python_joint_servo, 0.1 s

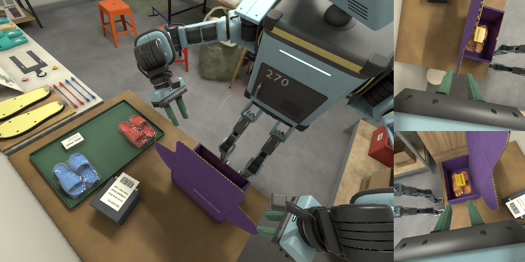R joints 78 50 -46 102 100 -86 -45, 489 -204 1033, 1 59 -81, 100 0 1, 35. L joints 104 32 -71 76 93 -94 -45, 583 167 1049, 0 -27 -96, -100 -1 0, 30. Torso joints 461. Base. Camera 776 39 1498, -50 -30 -81, -64 75 12
right.servo_j([1.365, 0.879, -0.805, 1.784, 1.740, -1.503, -0.780])
right.gripper.move(0.035)
left.servo_j([1.808, 0.555, -1.231, 1.328, 1.616, -1.634, -0.792])
left.gripper.move(0.030)
torso.move(0.461)
base.move(0.000, 0.000, 0.000)

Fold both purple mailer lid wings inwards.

right.servo_j([1.361, 0.830, -0.775, 1.556, 1.790, -1.515, -0.967])
right.gripper.move(0.033)
left.servo_j([1.807, 0.556, -1.231, 1.332, 1.611, -1.627, -0.789])
